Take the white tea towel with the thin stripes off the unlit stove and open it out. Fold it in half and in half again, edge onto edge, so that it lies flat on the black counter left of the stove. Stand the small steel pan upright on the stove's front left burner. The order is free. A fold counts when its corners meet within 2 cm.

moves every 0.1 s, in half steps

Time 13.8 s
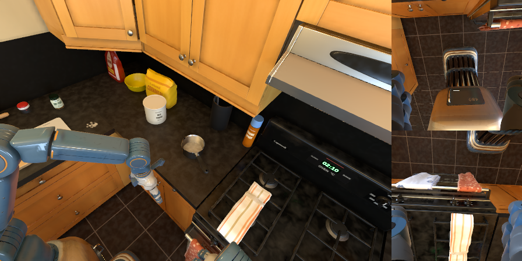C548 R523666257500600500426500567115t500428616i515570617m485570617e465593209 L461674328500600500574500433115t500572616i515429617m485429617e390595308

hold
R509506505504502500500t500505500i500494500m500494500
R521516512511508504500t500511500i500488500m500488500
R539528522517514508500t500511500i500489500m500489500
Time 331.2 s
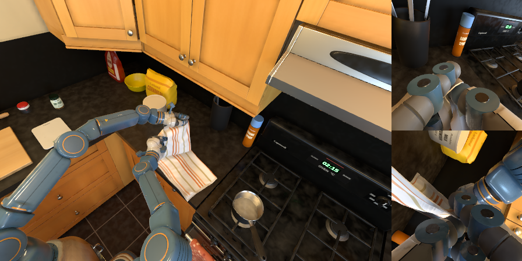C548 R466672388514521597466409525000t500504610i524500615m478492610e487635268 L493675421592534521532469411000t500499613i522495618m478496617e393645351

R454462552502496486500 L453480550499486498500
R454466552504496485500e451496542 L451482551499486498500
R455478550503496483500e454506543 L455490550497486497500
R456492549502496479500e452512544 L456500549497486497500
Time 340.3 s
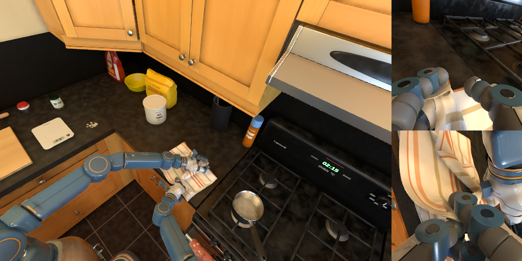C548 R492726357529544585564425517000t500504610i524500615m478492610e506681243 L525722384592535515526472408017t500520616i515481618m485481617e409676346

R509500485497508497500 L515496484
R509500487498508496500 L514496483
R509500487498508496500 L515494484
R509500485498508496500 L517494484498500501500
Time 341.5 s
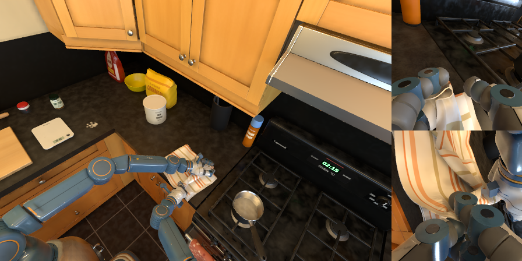C548 R496727352539546580562423513000t500504610i524500615m478492610e507680242 L532720377592535516527471408016t500520616i515482618m484482618e413675342

Rm507499500 Li500506500m500505500
Lt500495500i500506503m500507503
Lt500495500i500506502m500507502
Rt500507493 Lt500495500i500507500m500508500
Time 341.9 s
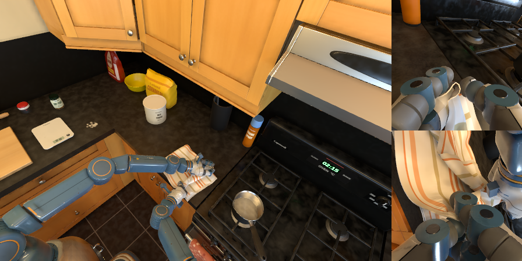C548 R496727352539546580562423513000t500504610i524501616m478492610e507680242 L532720377592535516527471408004t500514616i515488621m484487621e413675342

Rt500507494 Lt500495500i500507498m501508497
Lt500495500
Lt500495500
Lt500494500i500502499m500503499
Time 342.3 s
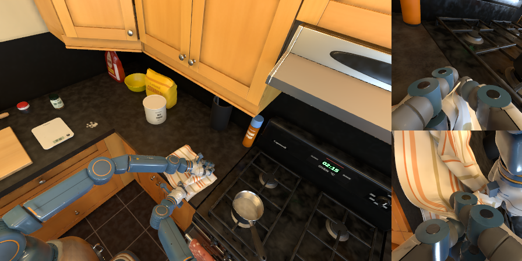C548 R496727352539546580562423513000t500504610i524501616m478492610e507680242 L532720377592535516527471408000t500510617i515492619m484493619e413675342

Lt500499499i500502499m501500500
hold
Lt500494496i500502499
Lt500487493i500507497m501507497
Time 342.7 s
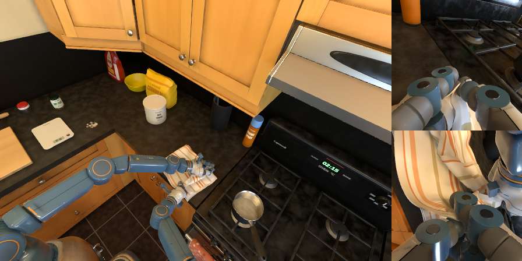C548 R496727352539546580562423513000t500504610i524501616m478492610e507680242 L532720377592535516527471408000t500508616i516492619m484493619e413675342

Lt500482488i500512493m501512493
Lt500482487i499514492m501514492
hold
hold
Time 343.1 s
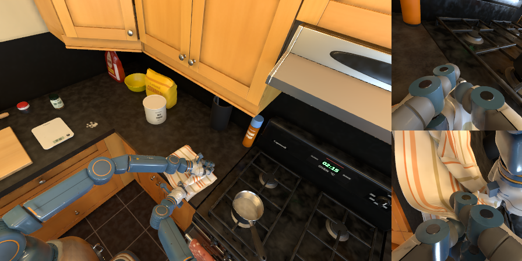C548 R496727352539546580562423513000t500504610i524501616m478492610e507680242 L532720377592535516527471408000t500503614i520495618m480495618e413675342

Lt500485490i496515491m505515491
hold
L497500499
R497504503502498499500 L495508503t500487489m506514491
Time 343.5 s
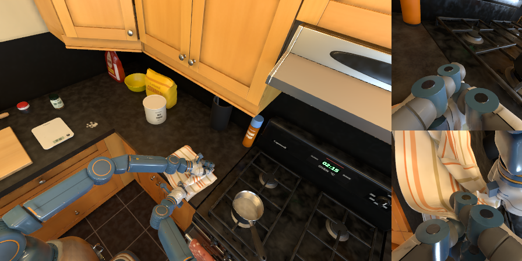C548 R496727352539546580562423513000t500504610i524501616m478492610e507680242 L531720377592535516527471408000t500500614i521501615m478496617e413675343

R494508507500496500500 L490516507
R493510510500496500500 L487516510
R491506513500496500500 L485512516
R487504515500496500500 L485508516t500489491
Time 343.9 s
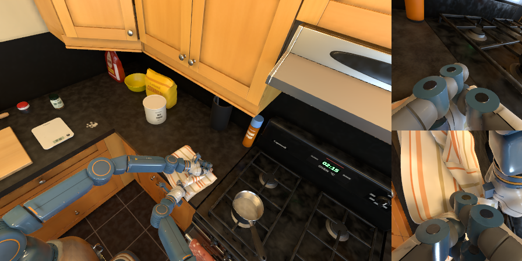C548 R494729355536545581562423515000t500504610i524501616m478492610e506681243 L529724380592535516527471408000t500498612i521504613m477498616e412678343

R485502516500494500500 L483504516
R486502517 L482502517
R486502517500496500500 L483502516
R486502517500496500500 L483502516
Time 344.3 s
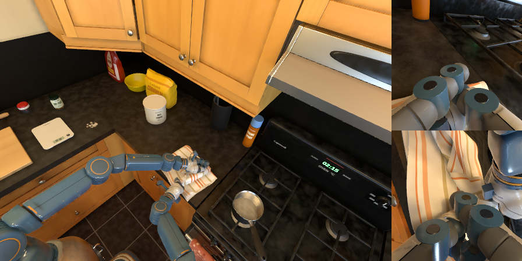C548 R491729359534546582561423518000t500504610i524501616m478492610e505681247 L525725384592535516527471408000t500498612i521504613m477498616e409679345

R486500517500496500500e493506514 L482500517
R484500518500496500500e494506511 L482500517
R485500516500496500500e494504511 L483500516
R491500509 L489500509
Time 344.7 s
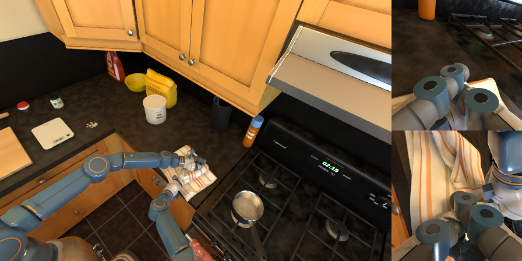C548 R488730363531546583561423519000t500504610i524501616m478492610e503683250 L521725388592535516527471408000t500498612i521504613m477498616e407679346

hold
hold
hold
hold
R500488500499494494500 L498488501
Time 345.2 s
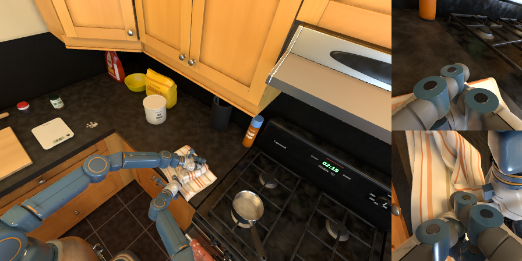C548 R488730363531546583560423520000t500504610i524501616m478492610e503683250 L521725388592535516527471408000t500498612i521504613m477498616e406679347

R499476498499490487500 L497478503
R499466498498486481500 L494468505
R501458497498484477500 L494460505501500497500
R501454497497482475500 L491456509
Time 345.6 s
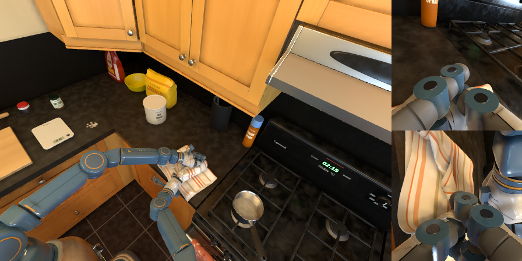C548 R488722362528542586545415527000t500504610i524501616m478492610e505675250 L520717389593534516526471408000t500498612i521504613m477498616e404674348

R499452498496480473500 L492454506
R499452498496480473500e505450491 L492454506502502499500e492478506
R501454497496480473500e504480494 L492456506e490468507
R501456497497482475500e502454490 L492458506
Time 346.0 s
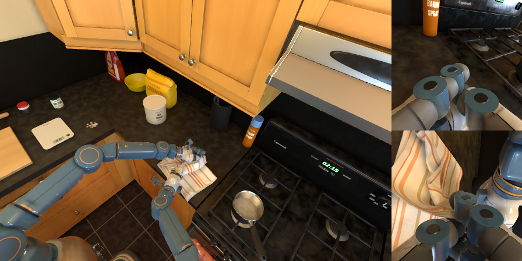C548 R488712362523539589522409535000t500504610i524501615m478492610e506665248 L518707391593533515526471408000t500498612i521504613m477498616e401667350

R501460497499484478500e496438500 L494460507
R499470498499486483500e497458497 L494474505
R500478500499490489500 L496478502502500499500
R500488500500496496500
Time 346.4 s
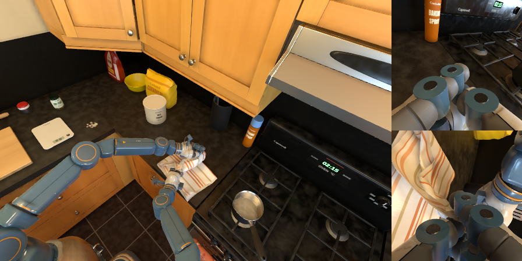C548 R489706362520537591508407536000t500504610i524501615m478492610e506655247 L518702392593533516525472407000t500498612i521504613m477498616e400662351

Ri491490494
hold
L498498501
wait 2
R499500498
hold
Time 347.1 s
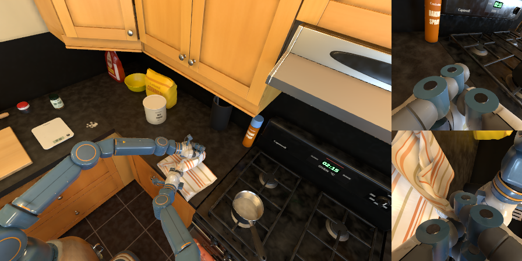C548 R488706362520537591508407536000t500504610i524501615m478492610e506655247 L518702392593533516526472407000t500498612i521504613m477498616e400661351

R493484508500498496500 L491486509
R482464519503494488500 L480468523498500501500
R472446530505492482500 L467452537
R465434538506490480500 L461444544
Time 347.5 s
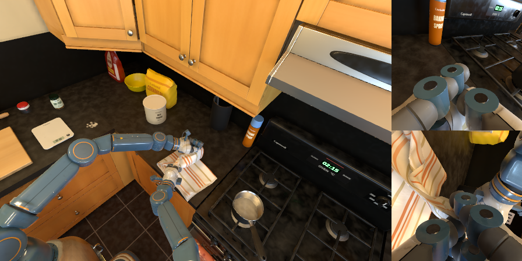C548 R485699366519534592500406535000t500505610i524501615m478492610e503650250 L514696396593533515526472408000t500498612i521504613m477498616e398657351

R464430541505488478500e474456530 L458440548498500501500
R464430541505488478500e473460528 L458438548
R462432542505488478500e472464530 L456440549499500503500e497460493
R461434544505488478500 L455446551e500468491
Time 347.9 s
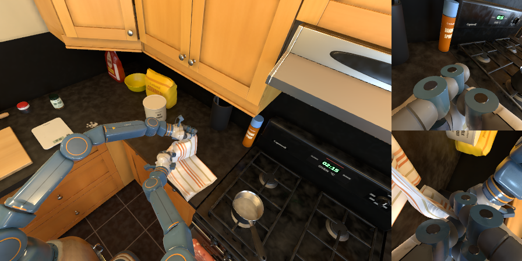C548 R477684375516527595480407530000t500505610i524501615m478492610e497641257 L504683407593535515526471408000t500498612i521504613m477498616e396648351

R459440545506492480500 L455452551499494498500e492478497
R457446546506496484500 L456462549497490499500e485484500
R456452547502496486500 L455470550497488499500i494504497
R456456549502496486500 L454474548499488498500
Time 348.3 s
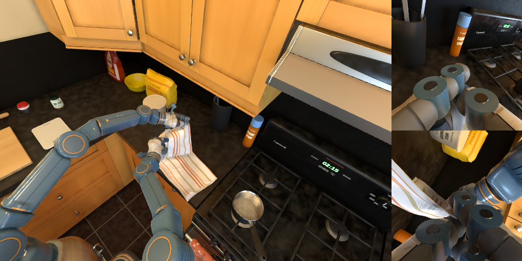C548 R468672386514522596467409526000t500505610i524501615m478492610e488635266 L494674419592534520531469410000t500498612i521505612m477498616e393644351

R455460551505498487500 L454478548499486498500
R454464552505498487500 L453482550499486498500
R455474550502496486500e454502543 L455488550497486497500
R456486547501496484500e457508540 L456496549497486497500
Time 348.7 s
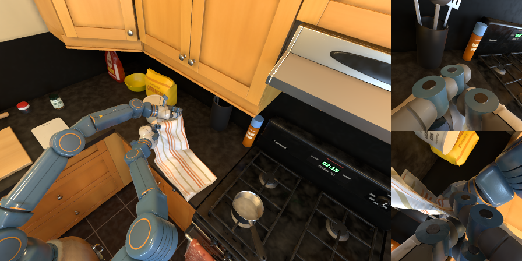C548 R458664398514518597456413522000t500505610i524501615m478493610e478633275 L484670430590533529540467414000t500498612i521506611m477498616e389644352

R461500544501496482500e457514540 L459504545499488498500
R464506541502496479500 L462510542499488498500
R466514540501496478500 L463516539498486496500
R465518538501496478500 L465518538498486496500
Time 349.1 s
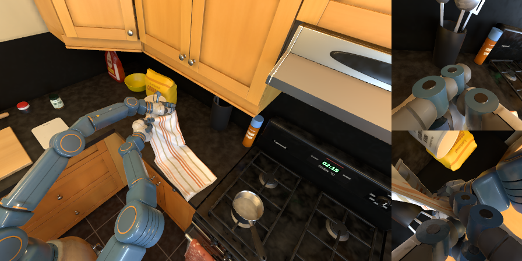C548 R450666407514515598443420520000t500505610i524500615m479493610e468636284 L476673439587532538548465419000t500498612i521506611m477498616e387647354

R469524532501496482500 L472518530499490498500
R476526524499496489500 L481518520499492498500
R485528516500498496500 L488518512
R489532509 L493516508i494502499
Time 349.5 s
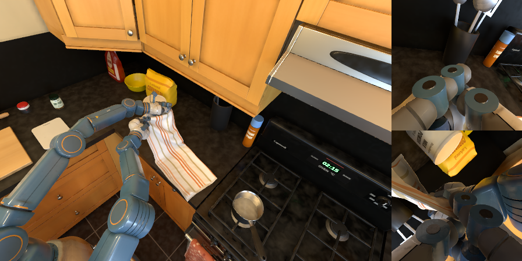C548 R444672413512514598435426519000t500505610i524500615m479493610e461642290 L471677445585531542552464422000t500498612i521506611m477498616e386651355

R493532508 L494516505
R494532507 L496516502
R493534503e500530509 L498514501i494503498
R495532503e501528506 L500512500
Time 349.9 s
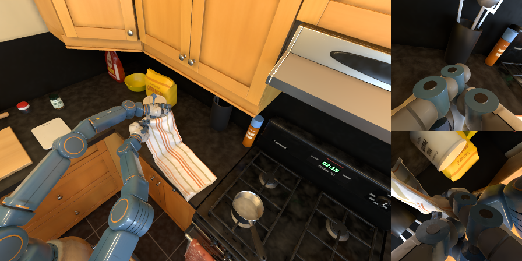C548 R443679415512514598435426519000t500505610i524500615m479493610e460648292 L470681445585531542552464422000t500498612i521505612m477498616e387654355

R498522501e500518504 L501508497
hold
hold
hold
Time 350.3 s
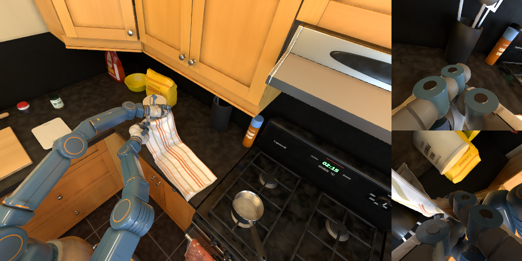C548 R443682415513514598435426519000t500505610i524500615m479493610e460650292 L470682445585531542552464422000t500498612i521505612m477498616e386654355

hold
R508506490501502506500 L508504490501504502500
R519512478500504513500 L520506477501508502500
R527510468499504518500 L532504463502512504500
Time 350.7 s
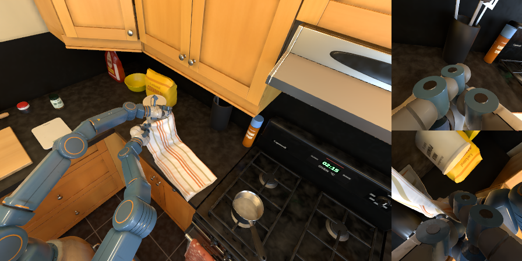C548 R444684413513515598439423520000t500505610i524500615m479493610e463650291 L472683443586532540550465421000t500498612i521505612m477498616e387654355

R531506462501504522500 L537500456502514504500
R532504459502504523500 L537498456502514504500
R533504461502504523500e550504470 L537498456502514504500
R533506461502504523500e551510468 L537500456502514504500
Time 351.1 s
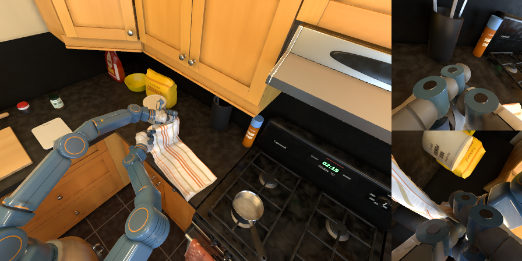C548 R451685406514516598452415521000t500505610i524500615m479493610e474650285 L480683435588533532543467416000t500498612i521505612m477498616e389651354

R534508460502506523500e547508467 L537504456503514503500
R534510460500506524500e542504467 L539506456503512501500
R534512460498506525500e543510465 L539508456503512501500
R534516460499506527500 L539510456503510501500
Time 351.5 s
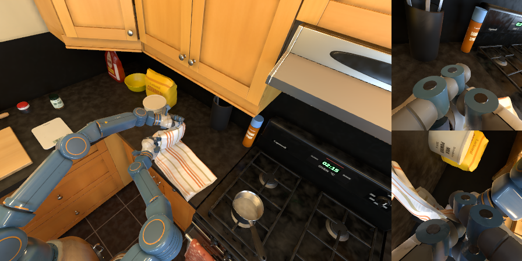C548 R459687396515519597472407522000t500505610i524500615m479493610e484652277 L489684424591535523534470411000t500498612i521505612m477498616e392651353

R536518459498506529500 L540514453503510501500
R534520458498506529500 L538514454503510501500
R532522459500506529500 L537518456503510501500
R533526461499506527500 L535522457502508499500
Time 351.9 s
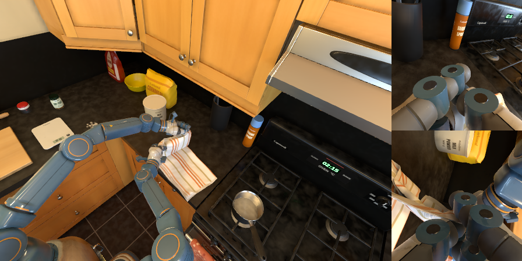C548 R467692387515523596495403524000t500505610i524501615m479493610e493655269 L498688415592535517528472408000t500498612i521505612m477498616e395651352

R533530463499508527500 L535528457500506500500
R530532464499510527500e530538464 L533532461500504500500
R529536467499510527500 L531534462500504500500
R525538469499510527500 L528536465500504500500
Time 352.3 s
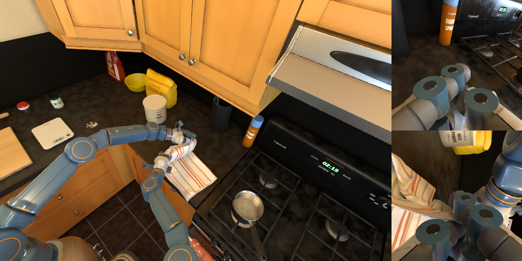C548 R473698380516527595514404524000t500505610i524501615m479493610e499662261 L505694407593535514524472407000t500498612i521505612m477498616e398654351

R524538471499510527500 L527536468
R522536472499510522500 L525536469
R521538475498510521500 L523536469
R520540476498510519500 L524538471
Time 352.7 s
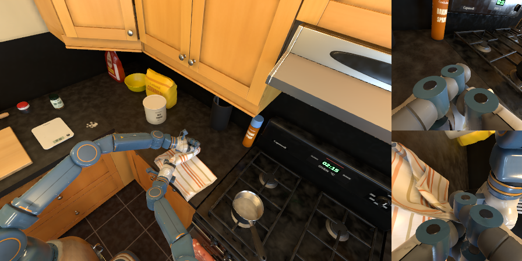C548 R479708373518531593536410523000t500505610i524501615m479493610e503670255 L512704399593535513523472407000t500498612i521505612m477498616e401660350

R518540476498510519500 L521538475
R517534479497508517500e508530479 L519534478
R515528484498508514500 L515528480
R507516490 L508514488
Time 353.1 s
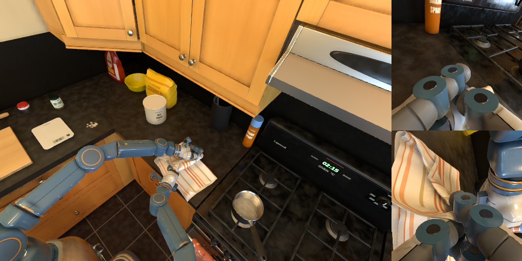C548 R483716368520535591549416522000t500505610i524501615m479493610e504676251 L516711394593535513523472407000t500498612i521505612m477498616e403667350

R503504497499502503500 L501502497
hold
L499500498
hold
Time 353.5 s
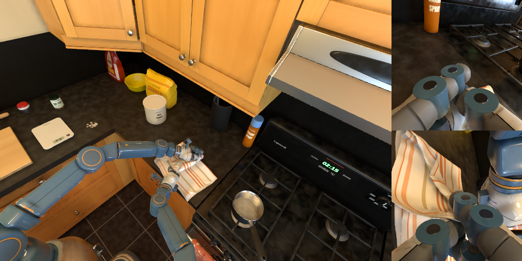C548 R484717368520536591550416522000t500505610i524501615m479493610e504676251 L517712394593535513523472407000t500498612i521505612m477498616e403667349

hold
R504508494499502503500 L505508491
R509518487496504506500 L512518483
R512522483495504509500 L515522480
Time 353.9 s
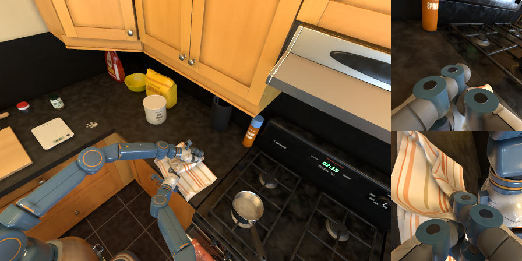C548 R485719367521538590552418522000t500505610i524501615m479493610e504677250 L518714392593535513523472407000t500498612i521505612m477498616e404669349

R514522483497504508500 L518520481500498500500
R512522483496506506500 L516522482
R510522484496506506500 L515522480
R512522483494504507500 L513520481
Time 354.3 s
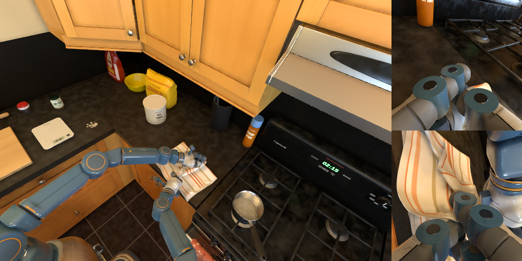C548 R488724363522541588557421522000t500505610i524501615m479493610e505679247 L521719388593535513524472407000t500498612i521505612m477498616e406674347

R511520486496504506500 L512518483500498500500
R507510492498502505500 L507510490
R501502497 L502504495
R499498498500500500500
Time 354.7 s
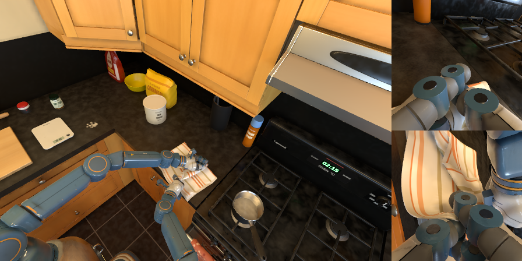C548 R489726361522544587561424523000t500505610i524501615m479493610e506679246 L523722385593535514525472407000t500498612i521505612m477498616e407676347

hold
hold
Lt500492493i496502499m507510494
Lt500502499i496494503m506501499
Lt500517503i495481506m506487502
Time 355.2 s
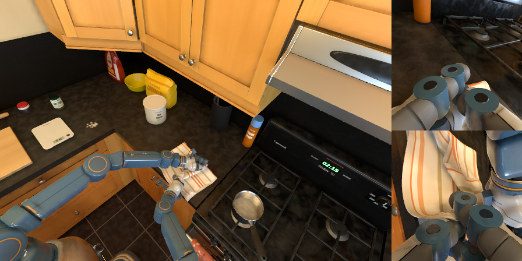C548 R489726361522544587561424523000t500505610i524501615m479493610e506679246 L523722385593535514525472407000t500498612i522504613m476498616e407676347

Lt500525504i497473505m506482501
Lt500524504i495474503m507476501
Lt500520501i496481502m506479500
Lt500509501m503488501
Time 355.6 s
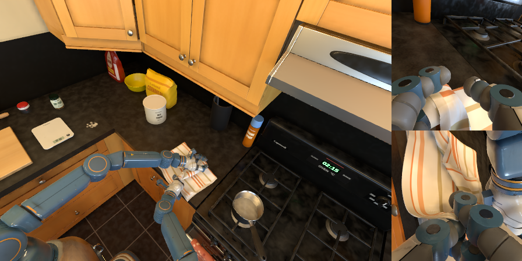C548 R489726361522544587561424523000t500505610i524501615m479493610e506679246 L523722385593535514525472407018t500522616i516482617m484481617e407676347

Lt500503500m501495501
Lm500499501
Li500499500
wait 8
L488496503
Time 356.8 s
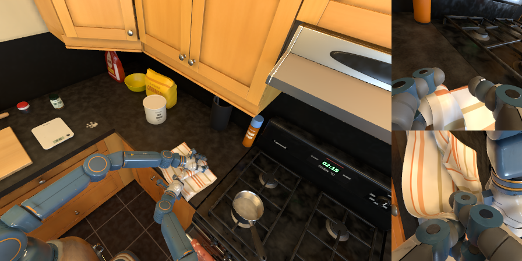C548 R489726361522544587561424523000t500505610i524501615m479493610e506679246 L523722385593535514525472407027t500525616i515477618m485476618e407676347

L479496507498498501500
L474496510496496502500
L475498507
L475496507498498501500
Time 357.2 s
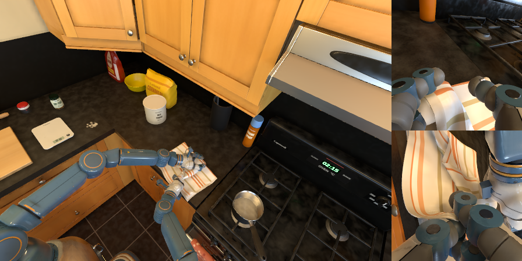C548 R489726361522544587561424523000t500505610i524501615m479493610e506679246 L518721387592536515527471408027t500525616i515477618m485476618e402675350

L475496507496498502500
L474496510496496502500
L476498509
L475498507498498501500
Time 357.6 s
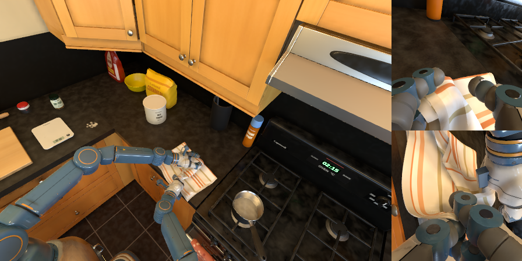C548 R489726361522544587561424523000t500505610i524501615m479493610e506679246 L513721389591537517529469409027t500525616i515477618m485476618e396673352

L478496506496498502500
L486496504
hold
hold
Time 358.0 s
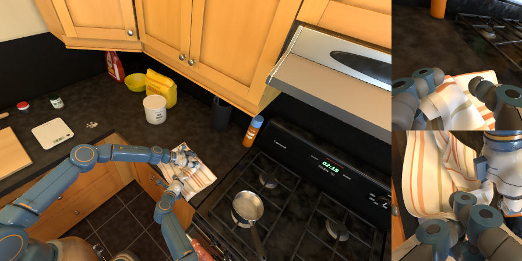C548 R489726361522544587561424523000t500505610i524501615m479493610e506679246 L510721390591538517530468410027t500525616i515477618m485476618e394671354

hold
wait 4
L511500495501500502500
L523498492501502506500
L528498489502502508500
